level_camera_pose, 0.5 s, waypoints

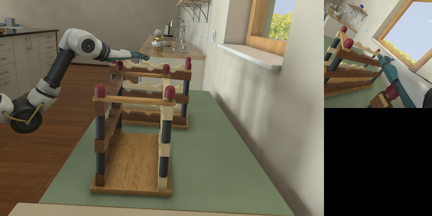R -122 206 978, 33 88 34, 62 -47 62, 30, tips 56 103 75, 27 144 97, 4 153 102, -18 145 98, -40 122 85. Base. Camera 455, 2 32 95, 100 -7 0
R470552495533588534562453562030t500500500i500500500m500500500r500500500l500500500 B500500500

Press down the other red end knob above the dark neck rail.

R469558495533588533563453562029t501500500i500499500m500499501 B501500500
